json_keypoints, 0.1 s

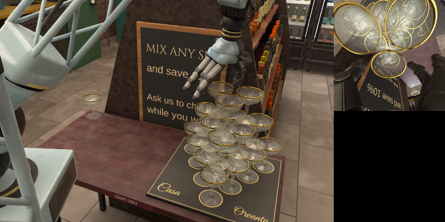R 571 -494 320, 10 7 -99, -49 87 1, 108, tips 0 -70 177, 30 113 166, 0 62 178, -30 114 166. Base. Camera -348 -346 721, 88 3 -48, 4 -100 2
{"arm": {"points": [558.3, -502.4, 439.4, 602.1, -549.9, 319.7, 539.5, -437.9, 321.1], "thumb": [0.0, -70.1, 176.6], "index": [30.3, 112.6, 166.1], "middle": [0.0, 61.5, 178.5], "ring": [-30.3, 114.5, 165.7]}, "base": [0.0, 0.0, 0.000]}

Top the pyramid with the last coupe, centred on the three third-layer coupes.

{"arm": {"points": [558.7, -502.2, 452.3, 601.8, -548.5, 332.6, 540.7, -439.1, 333.9], "thumb": [0.0, -66.5, 175.7], "index": [30.3, 124.3, 157.3], "middle": [0.0, 60.9, 178.4], "ring": [-30.3, 124.8, 156.6]}, "base": [0.1, 0.0, 0.000]}
